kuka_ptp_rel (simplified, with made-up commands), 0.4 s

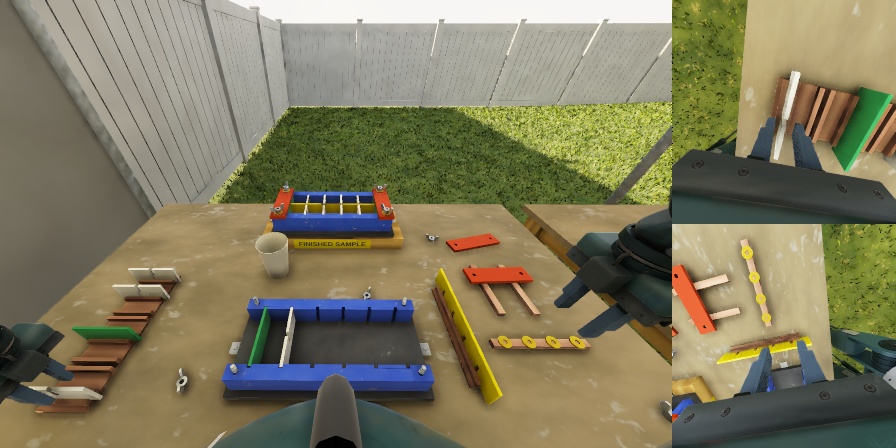R joints 133 93 -119 131 -83 101 -50, 298 -366 217, 1 0 -100, -100 0 -1, 36. L joints 105 112 -120 117 -102 79 98, 250 500 62, 0 0 -100, 100 -1 0, 25. Torso joints 457. Base. Head 0 38. Camera 116 0 534, 79 0 -62, 0 -100 0

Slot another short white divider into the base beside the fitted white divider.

L: PTP_REL {A1 -0.63, A2 -0.49, A3 -1.26, A4 -0.52, A5 -0.48, A6 -1.85, A7 0.19}
